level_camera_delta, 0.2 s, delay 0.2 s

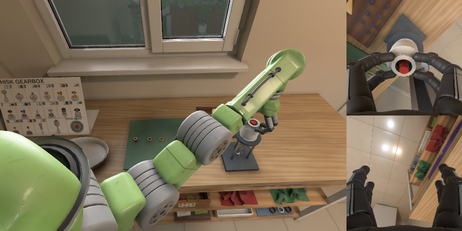R 581 527 109, 0 100 0, -38 0 93, 126, tips 18 -74 147, 18 74 147, -18 74 147, -18 -74 147. L 303 481 415, 0 100 0, 65 1 -76, 29, tips 19 22 131, 18 -23 131, -18 -22 131, -18 25 131. Base. Head 28 46. Camera 712, 0 72 70, 100 0 0

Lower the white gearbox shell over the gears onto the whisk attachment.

R500500500500500500500 L500505500500500500484t500499498i500506497m500507497r500495498 B500500500
